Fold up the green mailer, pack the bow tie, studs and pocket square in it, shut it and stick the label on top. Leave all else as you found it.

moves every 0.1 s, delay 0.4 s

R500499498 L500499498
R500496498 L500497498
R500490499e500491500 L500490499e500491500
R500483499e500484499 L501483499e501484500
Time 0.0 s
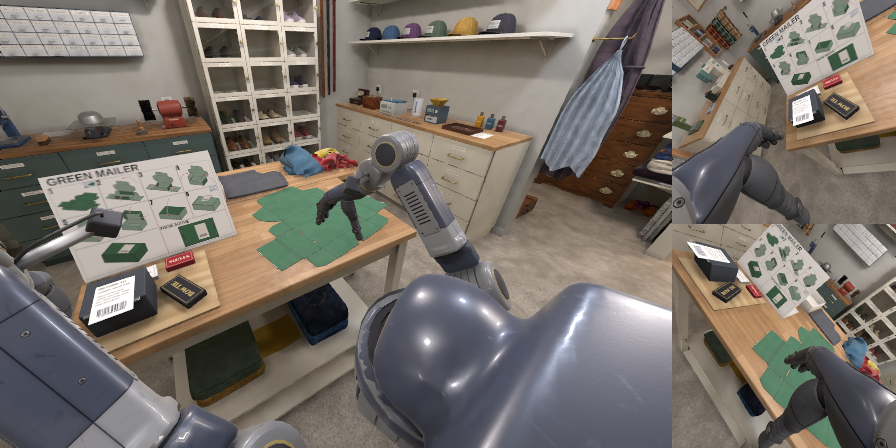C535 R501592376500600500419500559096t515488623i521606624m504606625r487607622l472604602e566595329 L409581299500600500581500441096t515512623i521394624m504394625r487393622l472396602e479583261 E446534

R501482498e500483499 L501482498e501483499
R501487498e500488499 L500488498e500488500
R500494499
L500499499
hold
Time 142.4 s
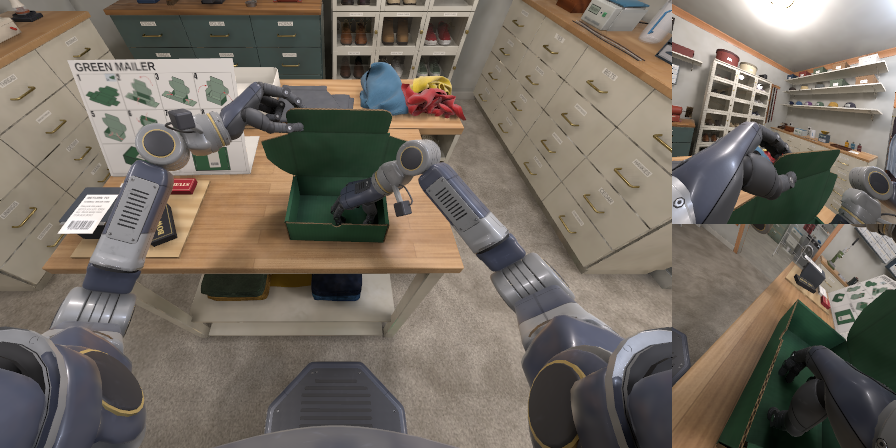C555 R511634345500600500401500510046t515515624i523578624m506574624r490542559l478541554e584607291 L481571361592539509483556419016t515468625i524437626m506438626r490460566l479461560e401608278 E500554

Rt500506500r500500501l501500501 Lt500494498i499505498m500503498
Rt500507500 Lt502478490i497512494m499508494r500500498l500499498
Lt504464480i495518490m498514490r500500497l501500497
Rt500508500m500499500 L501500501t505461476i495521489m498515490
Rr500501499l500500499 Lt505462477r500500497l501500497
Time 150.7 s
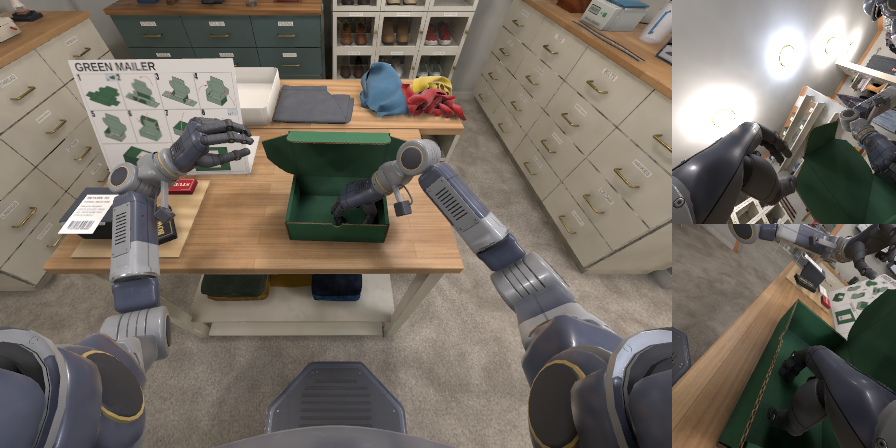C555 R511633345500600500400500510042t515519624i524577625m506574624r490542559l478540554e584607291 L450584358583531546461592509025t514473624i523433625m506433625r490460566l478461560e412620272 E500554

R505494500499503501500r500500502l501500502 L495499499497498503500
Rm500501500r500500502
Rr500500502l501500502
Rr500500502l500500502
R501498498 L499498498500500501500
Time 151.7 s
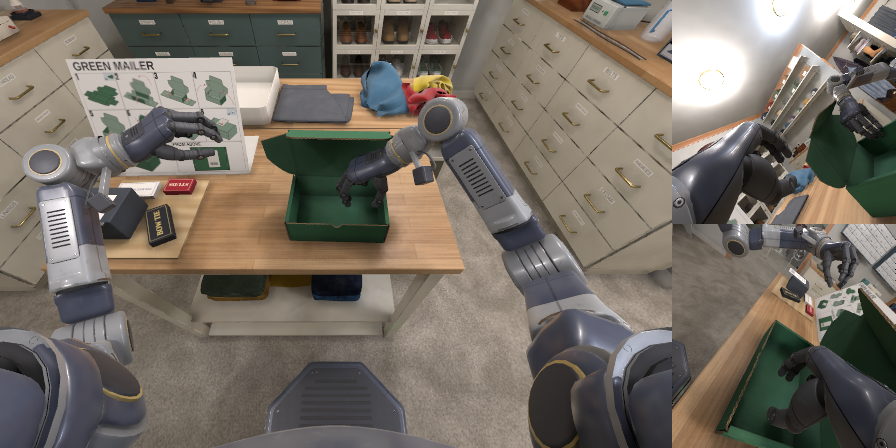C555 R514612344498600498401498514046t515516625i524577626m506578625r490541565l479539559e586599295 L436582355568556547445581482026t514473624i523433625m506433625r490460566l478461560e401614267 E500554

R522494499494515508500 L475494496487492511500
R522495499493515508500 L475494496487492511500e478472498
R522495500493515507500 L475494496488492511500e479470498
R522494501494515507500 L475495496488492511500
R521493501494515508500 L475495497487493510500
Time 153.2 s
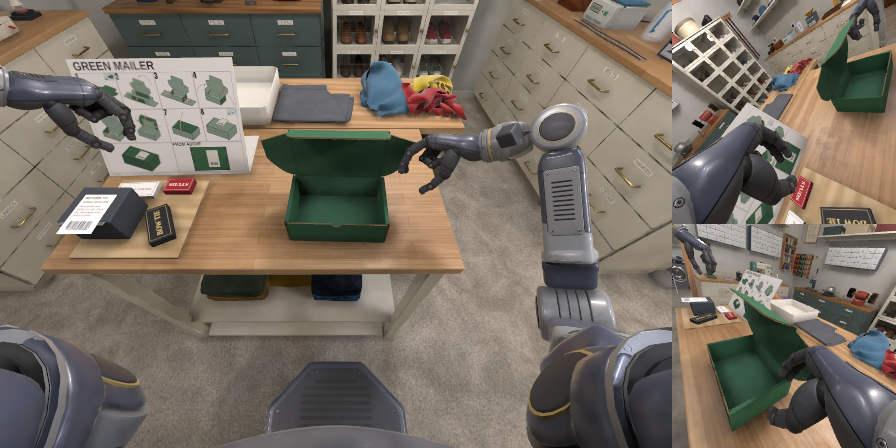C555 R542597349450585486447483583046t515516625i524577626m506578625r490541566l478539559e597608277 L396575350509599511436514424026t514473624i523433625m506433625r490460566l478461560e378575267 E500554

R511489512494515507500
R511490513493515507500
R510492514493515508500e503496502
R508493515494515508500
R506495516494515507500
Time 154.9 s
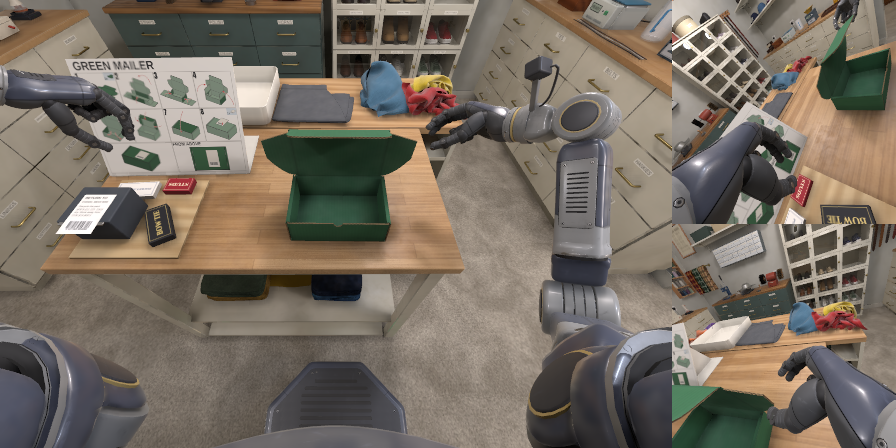C555 R554586367422561508513503599046t515516625i524577626m506578625r490541566l478539559e597606279 L396575350509599511436514424026t514473624i523433625m506433625r490460566l478461560e378575267 E500554

Li500499500
Lt500508502i501489501m500496500r500500501
Lt499528501i500473499m500479500r499498514l501501505
Lt499546494i499454491m500461495r496476541l499493529
Lt501549486i498451483m498448486r494436546l495459545
Lt499537483i497465485m498456483r498413523l488422526
Lt501521486i498480488r499431500l491421497
Lr503466489l496453482
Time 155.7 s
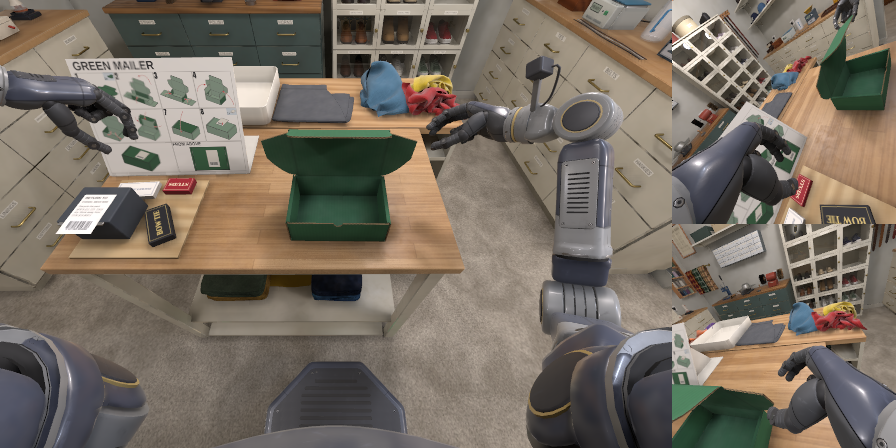C555 R554585367422561508513503599046t515516625i524577626m506578625r490541566l478539559e597606279 L396575350509599511436514424042t514482626i524423626m506427626r490460569l479461560e378575267 E500554

Lt501504496r501489494l502486488
Lm500499499l501494493
Rt499497500i499504501m500495498 Lr500498499l500496495
Rt499489501i497514501m499480487
Rt500479500i495521500m499471471
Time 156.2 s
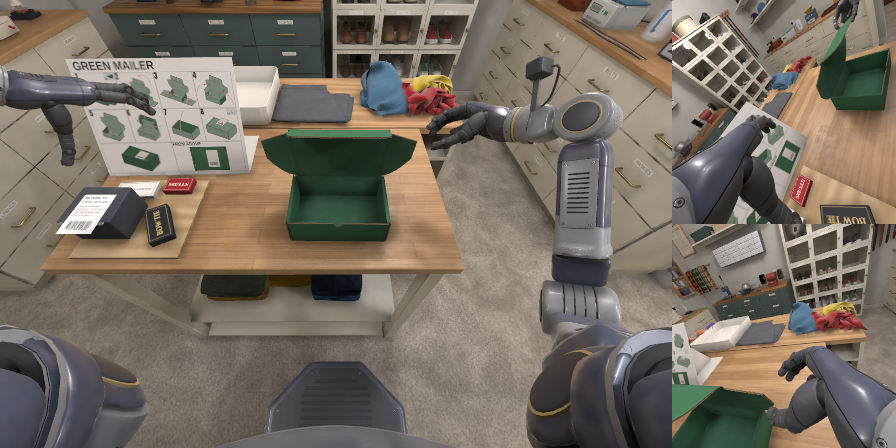C555 R554585367422561508513503599046t515516625i524577626m506578625r490541566l478539559e597606279 L396575350509599511436514424096t514535608i521371608m504371609r486373607l469380590e378575267 E500554

Rt500476498i494521498m500472458
Rt500482497i494516497m501485463
Rt500490498m501497481
Rm501498493
Rm500500496
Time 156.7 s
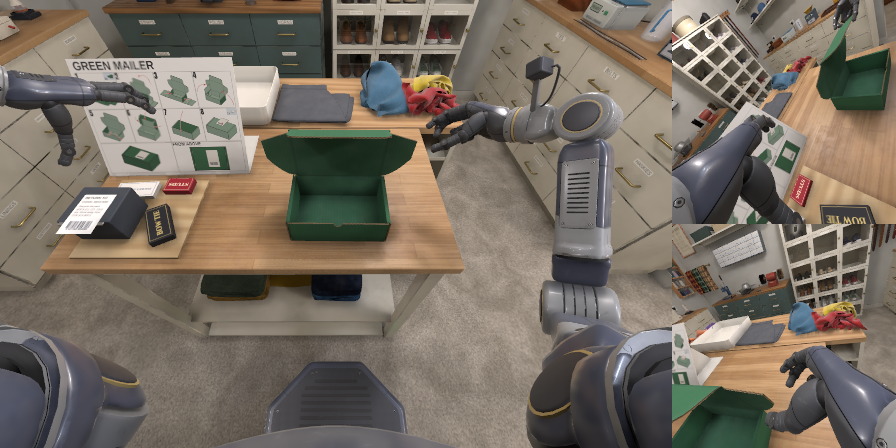C555 R554585367422561508513503599053t515506626i521590627m505558612r490541566l478539559e597606279 L396575350509599511436514424096t515536607i521370607m504370608r487369605l469375583e378575267 E500554

hold
R501499499
R503499499 B500502500
R504499499 B500504500
R505499499 B500505500
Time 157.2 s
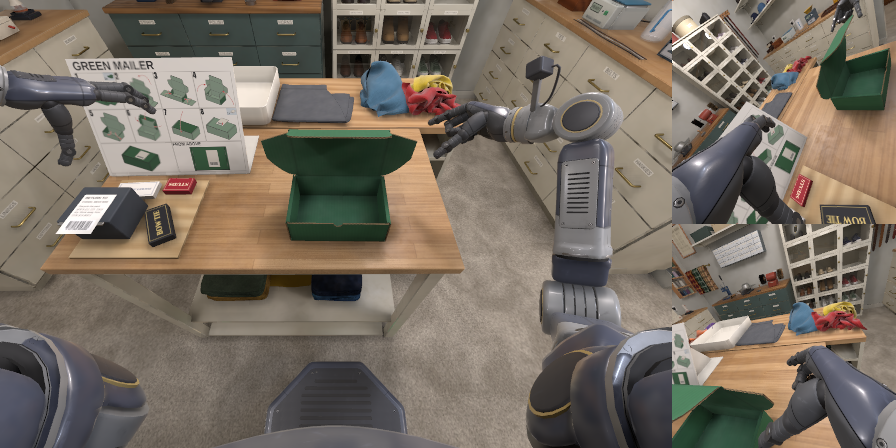C555 R554585367422561508513503599072t515488623i515606624m506544577r490541566l478539559e597606279 L396575350509599511436514424096t515536607i521370607m504370608r487369605l469375583e378575267 E500554

R506499499 B500506500
R508500498 B500508500
R509500498 B500509500
R510499499 B500510500
R511499499 B500511500
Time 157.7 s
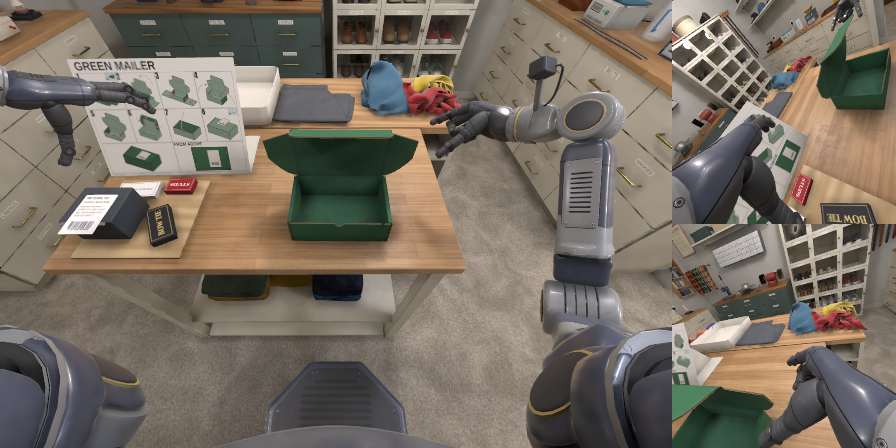C555 R555585367421561508513503599072t515488623i515606624m506544574r490541566l478539559e597606278 L396575350509599511436514424096t515536607i521370607m504370608r487369605l469375583e377575267 E500554

R512500499 B500512500
R513499499 B500513500
R514499499 B501514500
R515500499 B501514500
R515500499 B500515501
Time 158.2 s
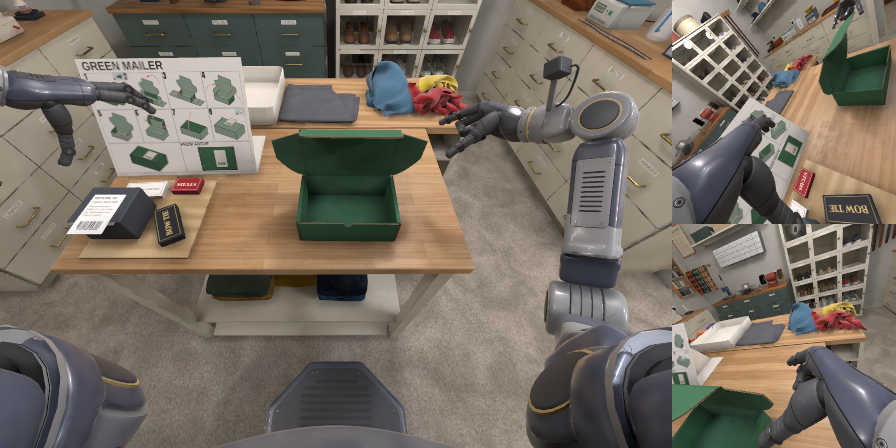C555 R561585367422561508513503599072t515488623i515606624m506544574r490541566l478539559e599606278 L396575350509599511436514424096t515536607i521370607m504370608r487369605l469375583e378575267 E500554

R516499498e506494497 B500516501
R516498498 B500516500
R517499499 B500516500
R517500499 B500516500
R517500499 L501499499 B500516500
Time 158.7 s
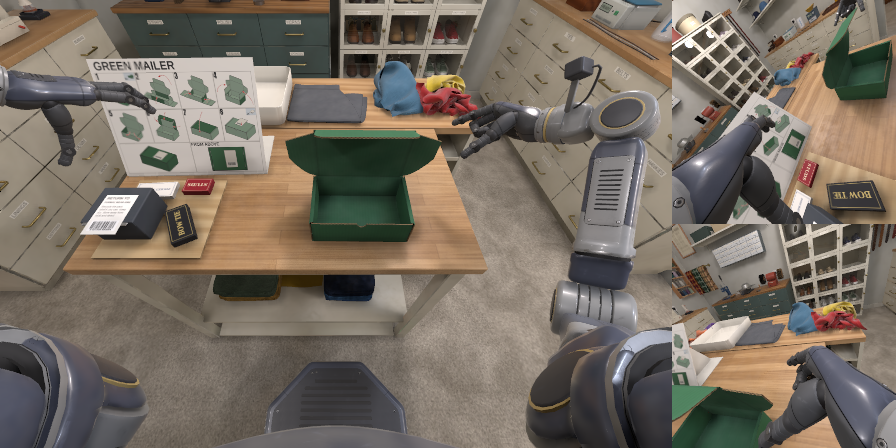C555 R569586367422561508513503599072t515488623i515606624m506544574r490541566l478539559e600604277 L396575350509599511436514424096t515536607i521370607m504370608r487369605l469375583e378575266 E500554

R517500499 B500516500
R516499498 B500516500
R515499498 B501515500
R515499499 B501515500
R515500499 B500515500
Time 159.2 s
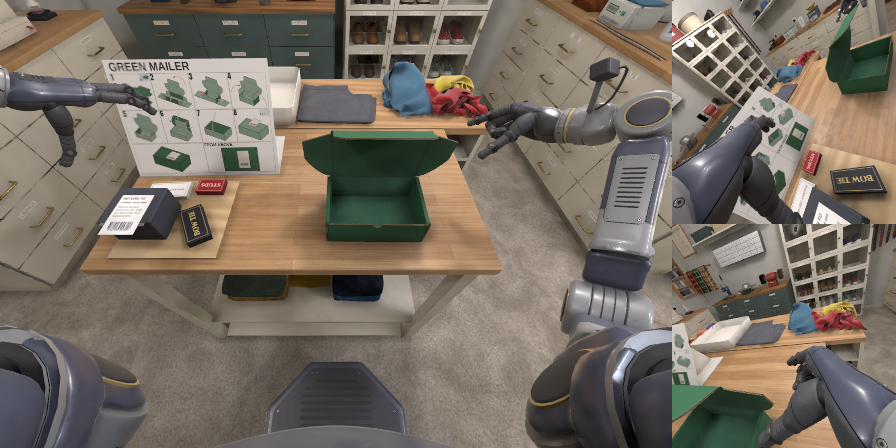C555 R577586367421561508513503599072t515488623i515606624m506544574r490541566l478539559e602602276 L396575350509599511436514424096t515536607i521370607m504370608r487369605l469375583e377575267 E500554

R514500499 B500514500
R513499498 B500512500
R513499498 B500512500
R512500499 B500511500
R510499499 B500510500
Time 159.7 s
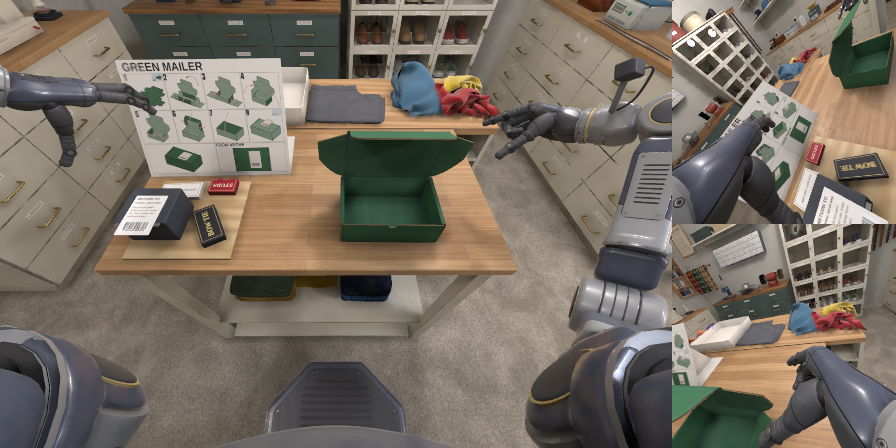C555 R586586367421561508513503599072t515488623i515606624m506544574r490541566l478539559e604600276 L396575350509599511436514424096t515536607i521370607m504370608r487369605l469375583e377575266 E500554

R508499499 B500508500
R508500499 B500507500
R507500499 B500506500
R505500499 B500505500
R503499499 B500504500
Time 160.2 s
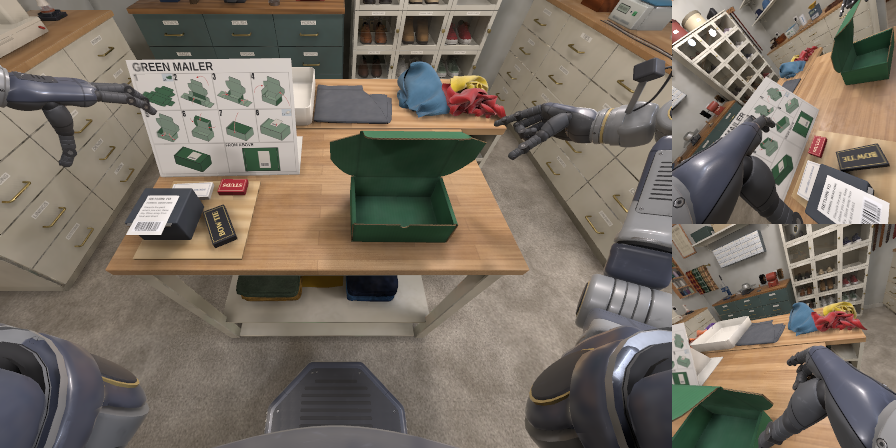C555 R593586366422561509513503599072t515488623i515606624m506544574r490541566l478539559e607598276 L396575350509599511436514424096t515536607i521370607m504370608r487369605l469375583e378575267 E500554

R502499499
hold
hold
L518510494499505501500t500499501i500502502m500502502r500502502l500501501
L535521490498510502500t500492507i500511508m500510508r500510509l502508509
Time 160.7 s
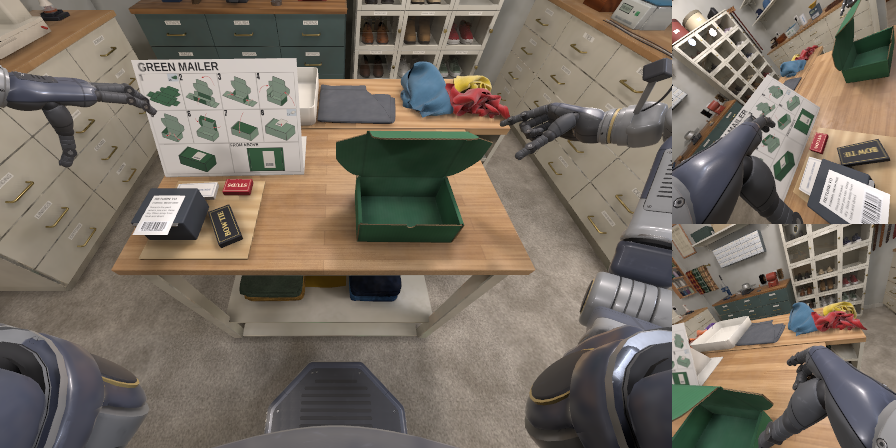C555 R596586366422561509513503599072t515488623i515606624m506544574r490541566l478539559e607596276 L396575350509599511436514424096t515536607i521370607m504370608r487369605l469375583e378575267 E500554

L540524488498511503500t500488509i500513510m500512510r500512510l502509510
L540524488498511503500t500489508i500512509m500512509r500513510e505515501
L540524488498511503500t500492505i500511507m500512508r500514509l501509508
L538525489497511503500t500495503i500511507m500512507r500513507l501511508
L533531490497511502500t500496502i500511506m500512505r500513505l501511508
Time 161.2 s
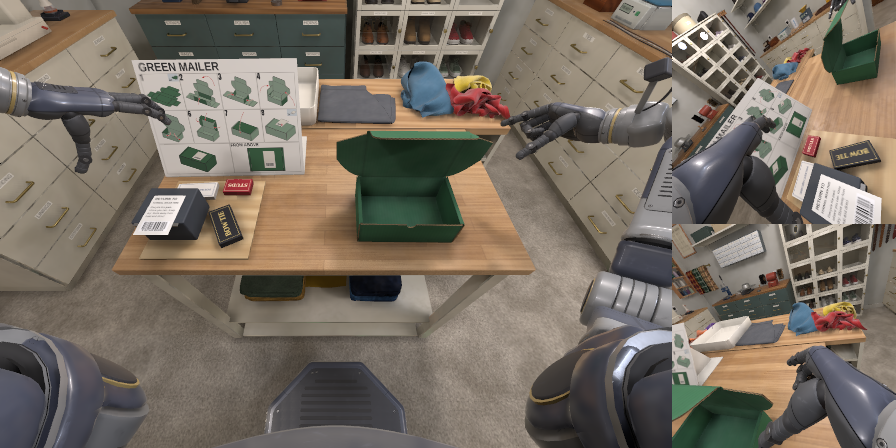C555 R596586367422561509513503599072t515488623i515606624m506544574r490541566l478539559e607596276 L401579348508599509432512427096t515536607i521371608m504371609r487370606l469376584e379579267 E500554

L527537492498511502500t500496502i500510505m500512503r500513502l500510507
L517541494499508501500t500495503i500511503m500511501r500507501l500509506e508520495
L508541497499504501500t500493505i500509502m500507501r500505500
L502526498t500493504m500506500r500504500l500505503
Lt500488504i500503500
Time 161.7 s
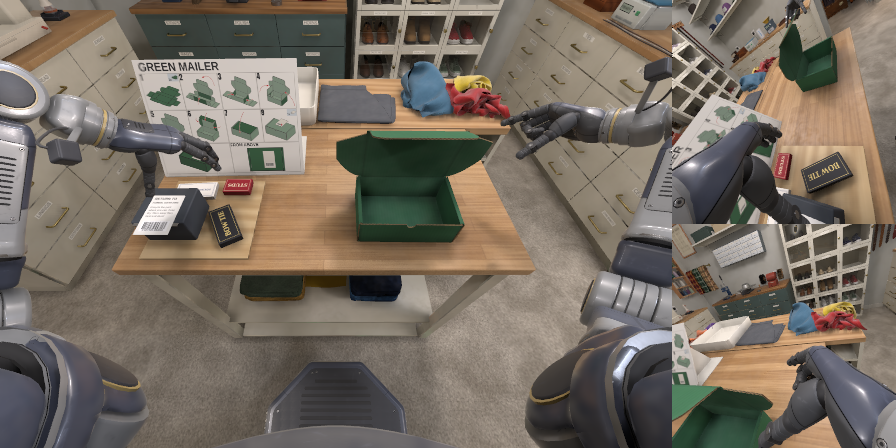C555 R596586367422561509513503599072t515488623i515606624m506544574r490541566l478539559e607596276 L423593342503600503418504443096t515522617i521390622m504390623r487391620l472391599e382589268 E500554

Lt500487502m500502500l500502501
L500499499t500490503i500504501m500502501
Lt500498500i501500500m500500501
Lt500493501i500503500m500502500
L499499499t501479501i500509501m500506500
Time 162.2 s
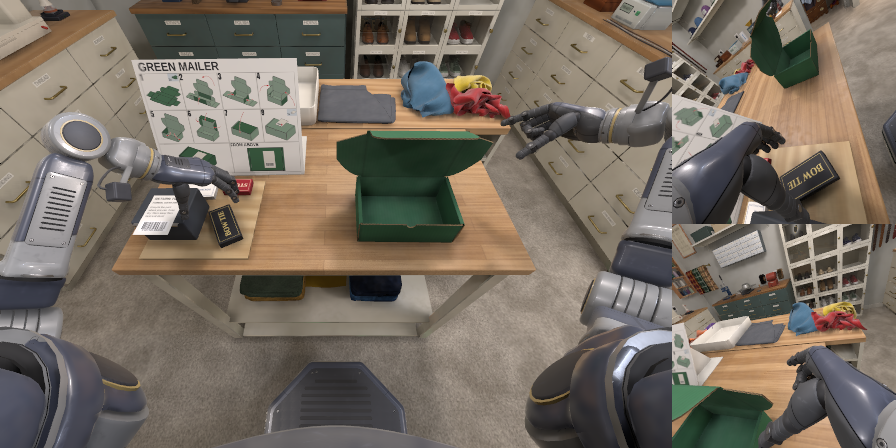C555 R596586366422561509513503599072t515488623i515606624m506544574r490541566l478539559e607596276 L429611340501600501412501452095t515513623i521403626m504403625r487403622l472402606e386597265 E500554

L498499499t502464498i499517500m500510499
Lt500504499i500499499m500499500
Lt499517498i500490499m500494500
Lt499524499
hold
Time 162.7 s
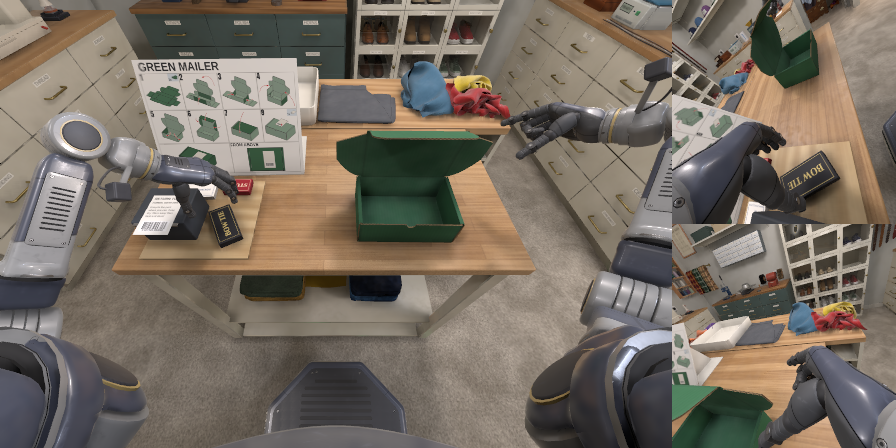C555 R596586367422561509513503599072t515488623i515606624m506544574r490541566l478539559e607596276 L429611340501600501412502452074t515496626i521408626m504407625r487404622l472404607e386597265 E500554

L500506499
L500517499
L500525499
L500527499
L500526499
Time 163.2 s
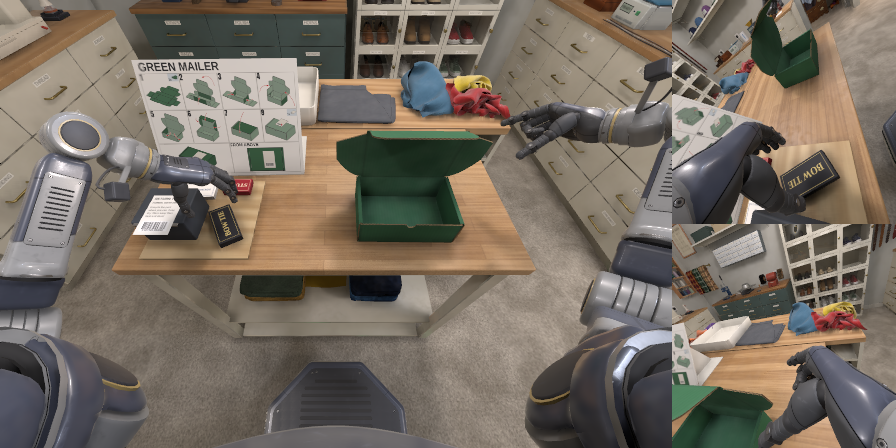C555 R596586367422561509513503599072t515488623i515606624m506544574r490541566l478539559e607596276 L429611340501600501412502452081t515501625i521405626m504405625r487404622l472404607e386597265 E500554

L500525499e505510493
L499522499e504507494
L499518499
L500512499
L500505499
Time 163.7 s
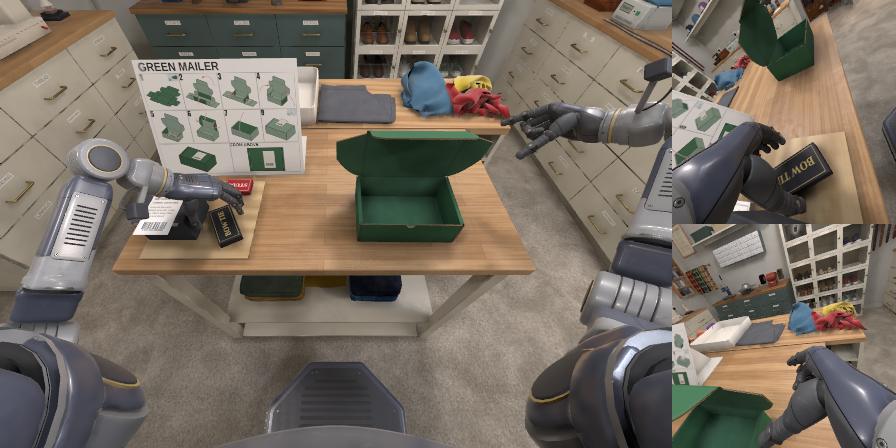C555 R596586367422561509513503599072t515488623i515606624m506544574r490541566l478539559e607596276 L429624340501600501412501452082t515501625i521404626m504405625r487404622l472404607e389604262 E500554

hold
Lt500497500m500501500
Lt500492501i500502500m500502500r500505500l500503501
Lt500487501i500505501m500504500
Ll500503501
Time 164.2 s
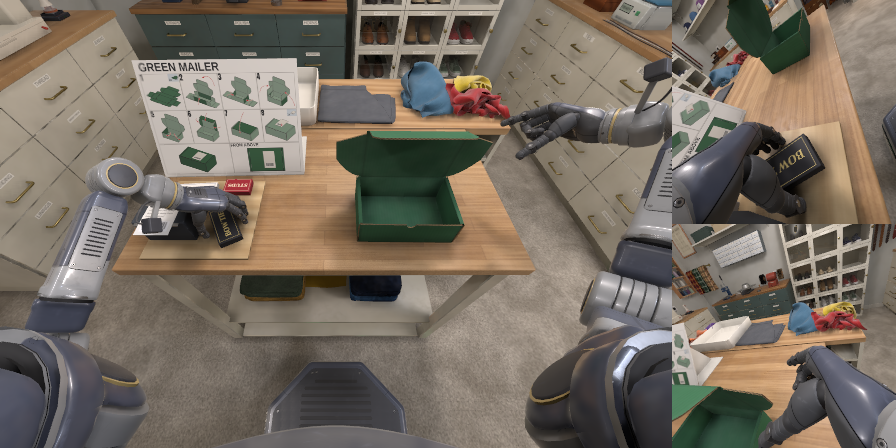C555 R596586367422561509513503599072t515488623i515606624m506544574r490541566l478539559e607596276 L429632340501600501413502452082t515502625i521404626m504405625r487404622l472404607e391607259 E500554

Lr500502500
Lt500489500i500502500m500502500r500502500l500501501
Ll501502501
Li500502499m500502500r500502500
Lt501491500i500503500m500503500r500502500l500503501
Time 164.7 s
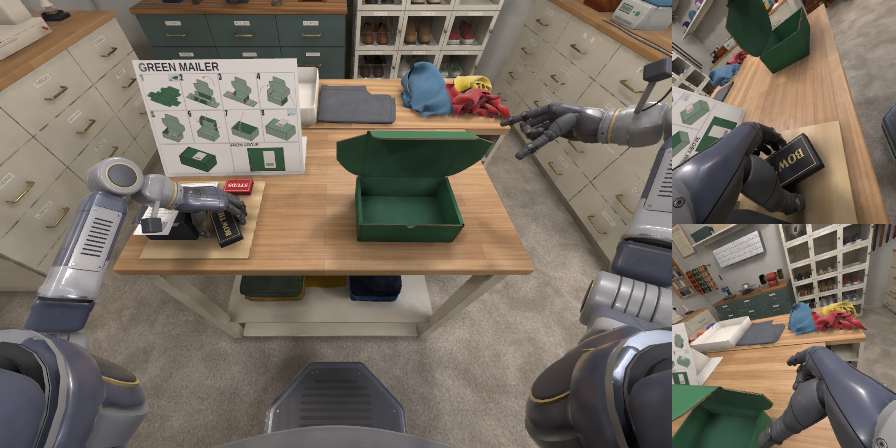C555 R596586367422561509513503599072t515488623i515606624m506544574r490541566l478539559e607596277 L429632340501600501413501451075t515498625i521409627m504408625r487409622l472407608e391607259 E500554

L501499500t501491500i500504500m500503500r500503500l500503501
Lt501490500i500504500m500504500r500504500l500503500
L500499499t500492499i500504499m500504499r500504500l500503500
Lt500492499i500504499m500505500r500505500l500504500
Lt500492499i500505499m500505500r500506500l500505500
Lt500492499i500507499m500506500r500507500l500506500
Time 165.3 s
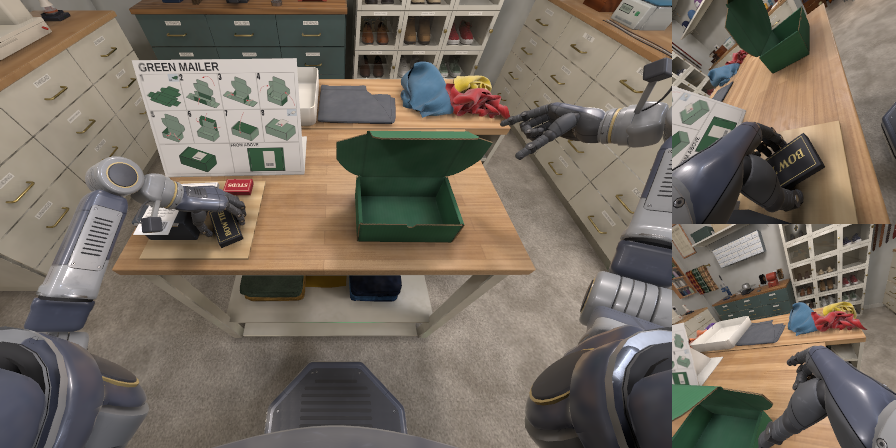C555 R596586367422561509513503599072t515488623i515606624m506544574r490541566l478539559e607596277 L429632340501600500412501452064t515490625i521412626m504411625r487412622l472411609e391607260 E500554

Lt500491499i500507500m500506500r500501500l500505500
R498499499 Lt500490499r500501500l500504500
R497499499 Lt500489499
hold
hold
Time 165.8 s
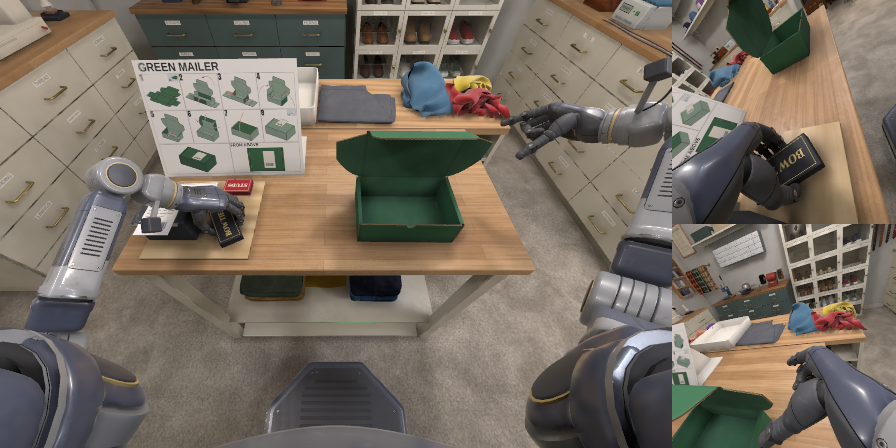C555 R596586367422561509513503599072t515488623i515606624m506544574r490541566l478539559e607596276 L429632340501600501412501452053t516484624i521417625m504417625r487418622l473418609e391607259 E500554

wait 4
R499499498
hold
hold
L500478499
L500456499
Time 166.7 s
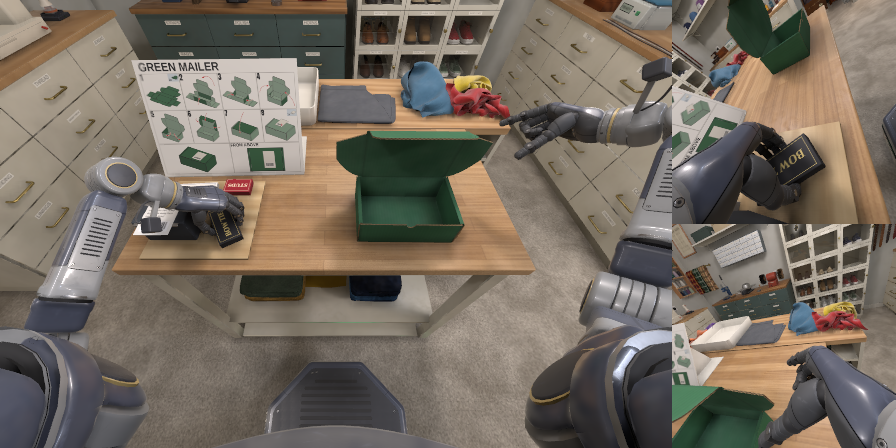C555 R596586367422561509513503599072t515488623i515606624m506544574r490541566l478539559e607597276 L429632340501600501412502452052t516484625i521418626m504418626r487418622l473422609e391607259 E500554

R500499499 L500448499
L502449499500499500500e488473516
L512455500500495500500e491476515
L524465501500490499500e496483515
L537481502500486499500
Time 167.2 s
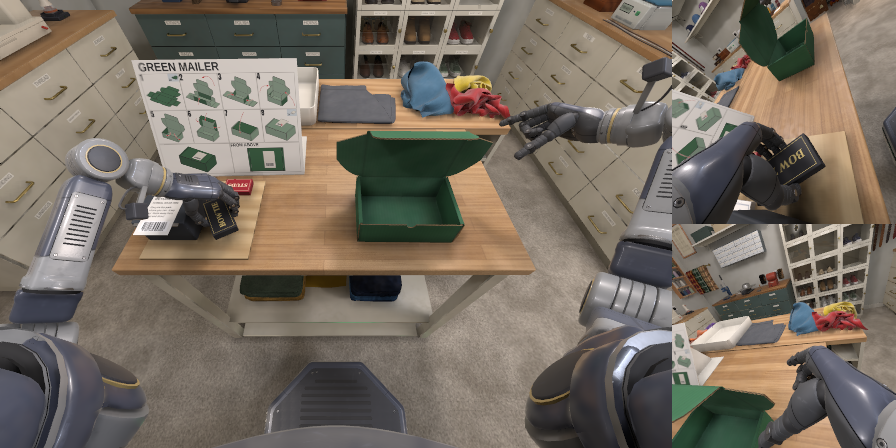C555 R595586366422561509513503599072t515488623i515606624m506544574r490541566l478539559e607597276 L429619340501600501412502452052t516484625i521418626m504418626r487418622l473422609e389603262 E500554

L546495502500484500500
L550501502500484500500
L551502502500484500500
L551502502500484499500e515493529
L550501502500484499500t499489498m500505499
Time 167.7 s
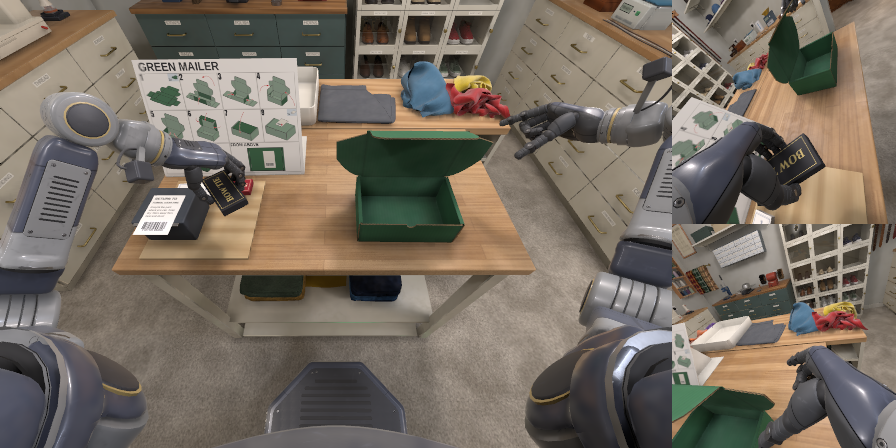C555 R595586366422561509513503599072t515488623i515606624m506544574r490541566l478539559e607597276 L442601341501600501422502437052t516484625i521418626m504418626r487418622l473422609e385593270 E500554

L550501502500484500500
L550501502501484500500
L550502502501484499500
L550502502500484499500e543488536
L550503502500484500500e547487533
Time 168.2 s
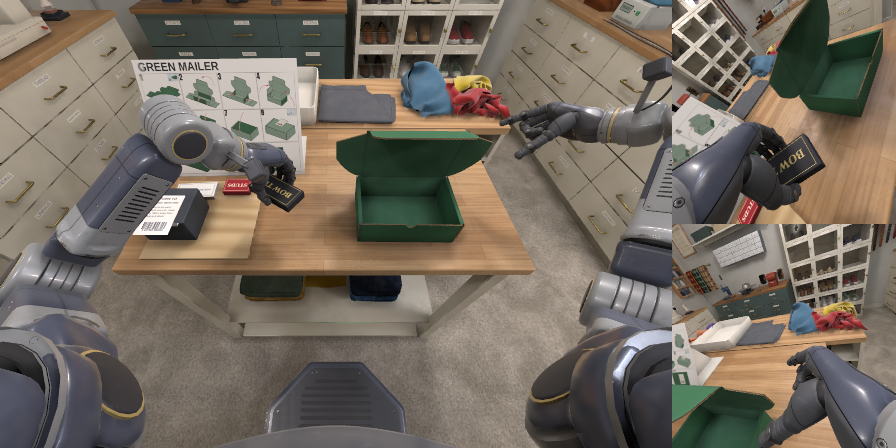C555 R595586366422561509513503599072t515488623i515606624m506544574r490541566l478539559e607597276 L470603343501600501445501417052t516484624i521418626m504418625r487418622l473422609e394590285 E500554

L550503502500484500500e552487529
L550504501500484499500
L550504501501484499500
L550505500501486500500
L548506501500489500500e555491506
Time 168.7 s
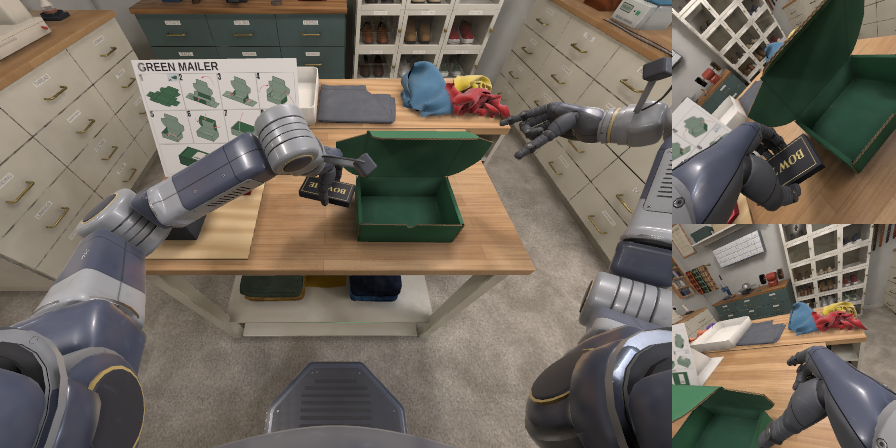C555 R595586366422561509513503599072t515488623i515606624m506544574r490541566l478539559e607597276 L498604345500600501472501404052t515484624i521418626m504418625r487418622l473422609e416584306 E500554

L542515502500494499500e543495501
L534525502
L518537502
L504546503
L499544503
